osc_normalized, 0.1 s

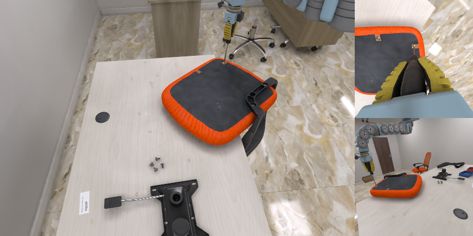R 793 -68 241, 0 0 -100, 49 -87 0, 17. Base. Camera -20 592 854, 57 -25 -78, -43 -90 -2

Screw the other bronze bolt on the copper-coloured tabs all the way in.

[0.000, 0.000, 0.000, 0.001, -0.008, 0.311, 0.91, 0.000, 0.000, 0.000]
